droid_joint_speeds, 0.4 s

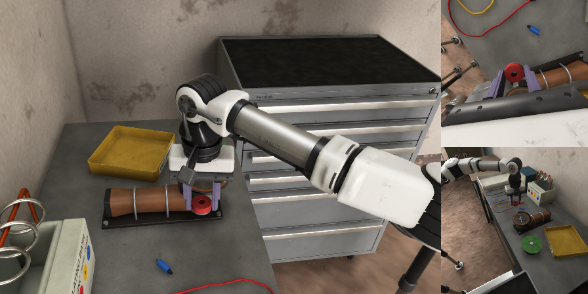R joints -37 104 88 82 76 94 -128, 816 -44 126, 0 0 -100, 99 -13 -1, 39. Torso joints 505. Base. Camera 862 466 625, -12 -80 -58, -99 12 4

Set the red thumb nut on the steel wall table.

[-0.11, -0.25, 0.18, 0.09, 0.22, -0.23, 0.56, 0.72, 0.000, 0.000, 0.000, 0.000]
